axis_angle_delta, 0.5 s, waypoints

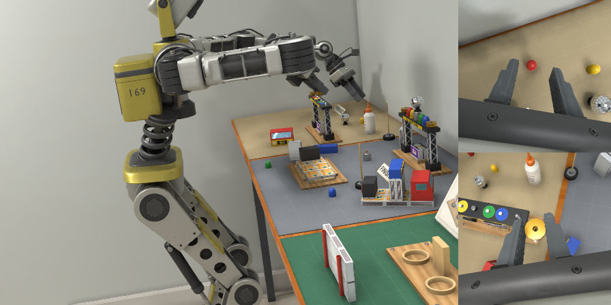R 458 21 179, 63 26 -74, 39 -92 0, 25. L 663 320 69, 48 -32 -82, -55 -83 0, 40. Base. Camera 73 -1685 542, 5 96 -29, 99 -9 -14

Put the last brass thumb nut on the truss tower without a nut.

right position: -0.2 2.9 -1.2; rotation: 0.06 0.01 1.00 7.0; gripper: 2.2
left position: 0.0 0.0 0.0
base: 0.0 0.0 0.0
